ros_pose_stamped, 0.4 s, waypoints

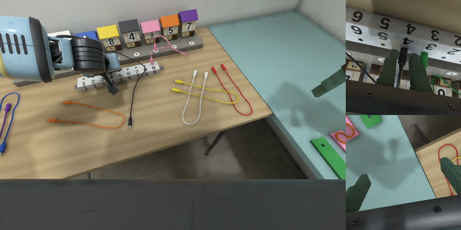R 428 -391 185, 8 1 -100, -7 100 1, 110. L 634 245 48, 61 20 -77, -31 95 0, 20. Base. Head 0 60. Camera 213 0 443, 50 0 -87, 0 -100 0
right_pose: {position: {x: 0.4278, y: -0.3908, z: 0.1849}, orientation: {x: -0.037, y: 0.999, z: 0.004, w: 0.038}}
right_gripper: {position: 0.1100}
left_pose: {position: {x: 0.6345, y: 0.2454, z: 0.0476}, orientation: {x: -0.148, y: 0.929, z: 0.053, w: 0.336}}
left_gripper: {position: 0.0197}
base: {forward: 0.0000, left: 0.0000, turn_left: 0.000}
head: {pan: 0.001, tilt: 1.052}

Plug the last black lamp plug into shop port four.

right_pose: {position: {x: 0.4278, y: -0.3909, z: 0.1848}, orientation: {x: -0.037, y: 0.999, z: 0.004, w: 0.038}}
left_pose: {position: {x: 0.6115, y: 0.2383, z: 0.0706}, orientation: {x: -0.147, y: 0.928, z: 0.057, w: 0.337}}
base: {forward: 0.0001, left: 0.0000, turn_left: 0.000}
head: {pan: -0.002, tilt: 1.051}
